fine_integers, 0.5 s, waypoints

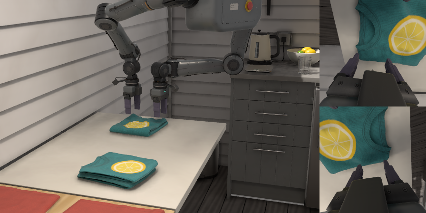R 305 62 69, 0 0 -100, 34 -94 0, 62. L 449 114 69, 0 0 -100, -34 94 0, 78. Base. Camera -1141 1439 647, 70 -66 -26, -69 -72 -1
30547,6240,6922,30945,5401,-6,6245,44907,11420,6940,5413,-30919,-2,7832,0,0,0

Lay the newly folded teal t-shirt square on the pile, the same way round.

30775,6141,2462,31180,5537,-54,6200,45154,11513,2487,5387,-30879,-247,6200,4,8,0
